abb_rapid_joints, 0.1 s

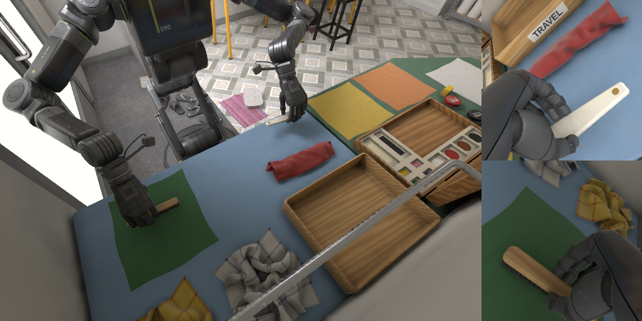R joints 53 55 -54 90 51 -58 30, 569 -336 47, 0 0 -100, 100 5 0, 17, tips 16 29 124, 21 62 126, 4 61 125, -12 59 122, -27 58 109. L joints 48 52 -56 117 36 -74 52, 478 214 57, 0 0 -100, -100 8 0, 25, tips 16 -26 125, 21 -65 126, 4 -66 125, -13 -62 121, -28 -62 109. Torso joints 267. Base. Camera 926 -244 663, -50 28 -82, 52 85 -2
T_ROB_R: MoveAbsJ [53.2,55.0,-53.9,90.3,51.0,-58.1,29.6], vmax, fine, tool0;
T_ROB_R: g_MoveTo 17.2;
T_ROB_R: Set_thumb [16.0,29.2,124.0];
T_ROB_R: Set_index [21.2,61.6,125.9];
T_ROB_R: Set_middle [4.3,61.1,124.9];
T_ROB_R: Set_ring [-12.4,59.5,122.1];
T_ROB_R: Set_little [-27.1,57.6,109.4];
T_ROB_L: MoveAbsJ [48.2,52.5,-55.8,116.8,36.5,-73.5,52.1], vmax, fine, tool0;
T_ROB_L: g_MoveTo 24.5;
T_ROB_L: Set_thumb [15.5,-25.8,124.5];
T_ROB_L: Set_index [20.8,-64.8,125.5];
T_ROB_L: Set_middle [3.9,-65.9,124.6];
T_ROB_L: Set_ring [-13.1,-62.5,121.4];
T_ROB_L: Set_little [-27.9,-61.8,109.5];
Set_torso [267.0];
Set_base [0.0,0.0,0.0];

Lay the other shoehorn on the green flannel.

T_ROB_R: MoveAbsJ [52.4,54.8,-54.1,89.9,50.5,-57.2,29.8], vmax, fine, tool0;
T_ROB_R: g_MoveTo 2.3;
T_ROB_R: Set_thumb [16.2,43.8,119.5];
T_ROB_R: Set_index [20.5,53.1,122.7];
T_ROB_R: Set_middle [4.6,57.8,123.4];
T_ROB_R: Set_ring [-12.7,57.2,121.5];
T_ROB_R: Set_little [-27.2,58.2,109.4];
T_ROB_L: g_MoveTo 10.1;
T_ROB_L: Set_thumb [15.8,-41.8,120.5];
T_ROB_L: Set_index [20.3,-56.4,122.9];
T_ROB_L: Set_middle [4.1,-60.1,122.3];
T_ROB_L: Set_ring [-13.1,-62.6,121.4];
T_ROB_L: Set_little [-27.8,-61.8,109.5];
